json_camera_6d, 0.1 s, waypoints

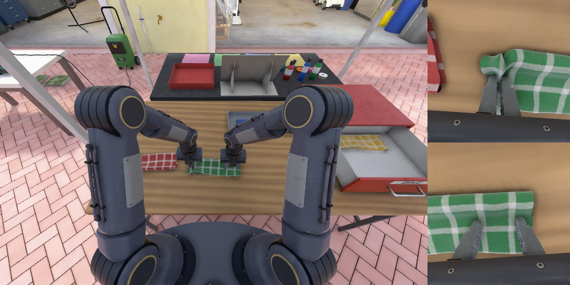R 86 119 768, 2 62 78, 100 2 -4, 46. L -109 110 777, -2 62 79, 100 4 -1, 5. Base. Head 0 52. Camera 693, 0 -62 -78
{"right": {"position": [0.086, 0.119, 0.768], "rotation": [0.047, -0.784, 0.619, 0.999, 0.024, -0.045], "gripper": 0.046}, "left": {"position": [-0.109, 0.110, 0.777], "rotation": [0.042, -0.785, 0.618, 0.999, 0.042, -0.014], "gripper": 0.005}, "base": [0.000, 0.000, 0.000], "head": [-0.001, 0.900]}

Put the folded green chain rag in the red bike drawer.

{"right": {"position": [0.086, 0.122, 0.773], "rotation": [0.047, -0.778, 0.626, 0.999, 0.024, -0.045], "gripper": 0.046}, "left": {"position": [-0.108, 0.113, 0.779], "rotation": [0.043, -0.786, 0.617, 0.999, 0.043, -0.015], "gripper": 0.000}, "base": [0.000, 0.000, 0.000], "head": [0.005, 0.898]}
